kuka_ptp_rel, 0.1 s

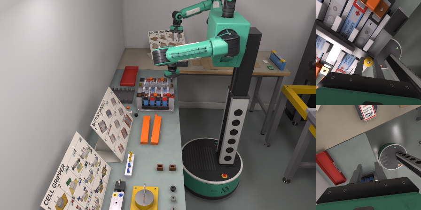R joints 46 104 -56 128 -87 78 128, 354 -506 349, -1 0 -100, -98 21 1, 37. L joints 80 5 -117 105 72 -66 -138, 389 -68 138, 0 -1 -100, -90 -43 0, 25. Torso joints 865. Base. Camera 446 1632 1056, 2 -84 -55, -100 -4 1

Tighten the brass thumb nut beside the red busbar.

L: PTP_REL {A1 0.34, A2 -0.41, A3 -0.31, A4 -0.25, A5 0.62, A6 0.04, A7 -3.89}
L: GRIP(16.4)
